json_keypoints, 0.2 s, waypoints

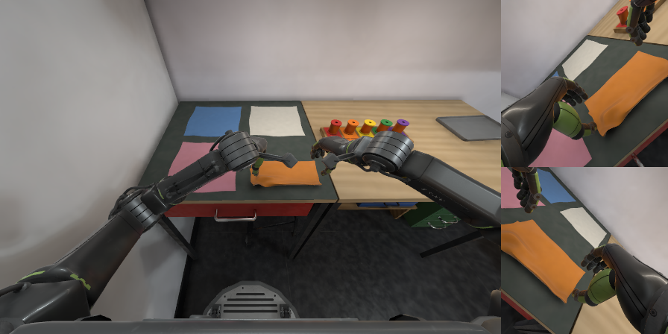R 478 -223 908, 16 3 -99, 96 24 16, 49, tips 15 15 125, 21 79 125, 4 79 125, -13 80 122, -27 82 110. L 476 -27 907, 15 -4 -99, -96 24 -16, 49, tips 15 -15 124, 21 -79 125, 4 -79 126, -12 -80 122, -28 -82 110. Base. Head 0 49. Camera 100 -2 1323, 66 0 -75, 0 -100 0
{"right": {"points": [458.4, -226.9, 1026.1, 444.6, -231.2, 902.0, 510.9, -214.6, 913.4], "thumb": [15.1, 15.0, 124.7], "index": [21.2, 79.1, 125.3], "middle": [4.2, 79.4, 125.5], "ring": [-12.7, 79.6, 121.6], "little": [-27.2, 81.9, 109.5]}, "left": {"points": [457.9, -22.0, 1026.0, 442.9, -18.7, 902.0, 509.1, -35.6, 912.9], "thumb": [15.3, -15.1, 124.4], "index": [21.2, -79.2, 125.3], "middle": [3.8, -79.5, 125.5], "ring": [-12.4, -79.8, 121.7], "little": [-27.7, -81.8, 109.5]}, "base": [0.0, 0.0, 0.000], "head": [-0.001, 0.850]}

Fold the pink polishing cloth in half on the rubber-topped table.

{"right": {"points": [462.0, -226.6, 1032.8, 447.7, -231.0, 908.8, 513.8, -214.5, 919.8], "thumb": [14.6, 14.9, 124.7], "index": [21.2, 79.4, 125.3], "middle": [4.2, 79.6, 125.4], "ring": [-12.7, 79.9, 121.7], "little": [-27.0, 81.9, 109.5]}, "left": {"points": [461.5, -21.9, 1031.8, 445.4, -18.4, 907.9, 512.8, -35.5, 918.5], "thumb": [14.6, -15.1, 124.4], "index": [21.1, -79.5, 125.3], "middle": [3.8, -79.7, 125.5], "ring": [-12.4, -80.1, 121.7], "little": [-27.6, -82.1, 109.5]}, "base": [0.0, 0.1, 0.000]}
